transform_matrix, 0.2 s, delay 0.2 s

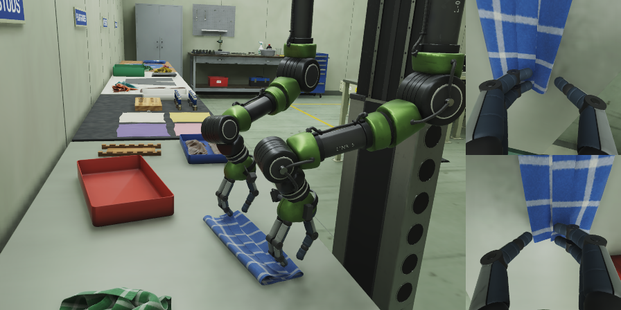R 299 -134 855, 5 0 -100, 100 -1 5, 34, tips 0 -26 146, 12 25 147, -12 25 146. L 310 134 855, 5 0 -100, -100 1 -5, 34, tips 0 26 146, 12 -25 147, -12 -25 147. Base. Camera 814 765 1316, -46 -84 -29, -88 47 4
right matrix: 0.006 0.998 0.055 0.299 1.000 -0.006 -0.003 -0.134 -0.003 0.055 -0.999 0.855; gripper: 0.034; thumb: 0.000 -0.026 0.146; index: 0.012 0.025 0.147; middle: -0.012 0.025 0.146
left matrix: -0.007 -0.999 0.053 0.310 -1.000 0.007 -0.001 0.134 0.001 -0.053 -0.999 0.855; gripper: 0.034; thumb: 0.000 0.026 0.146; index: 0.012 -0.025 0.147; middle: -0.012 -0.025 0.147
base: 0.000 0.000 0.000

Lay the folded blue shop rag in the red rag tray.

right matrix: 0.006 0.997 0.071 0.279 1.000 -0.006 0.002 -0.135 0.003 0.071 -0.997 0.858; middle: -0.012 0.026 0.147
left matrix: -0.007 -0.998 0.068 0.291 -1.000 0.007 -0.004 0.134 0.003 -0.068 -0.998 0.857; gripper: 0.035; thumb: 0.000 0.027 0.146; index: 0.012 -0.026 0.147
